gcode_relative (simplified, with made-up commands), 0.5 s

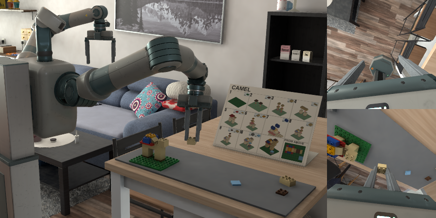R 360 -550 1021, -29 -19 -94, 52 -86 2, 30. L 518 267 1204, 0 0 -100, 58 -82 0, 128. Base. Camera -783 -1595 1546, 67 70 -26, 73 -69 1

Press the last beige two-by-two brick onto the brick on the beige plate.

T1 G91 G1 X-30.9 Y87.2 Z6.7 A-0.1 B-0.1 C-16.0 S0.0
T2 G91 G1 X0.0 Y0.7 Z-0.2
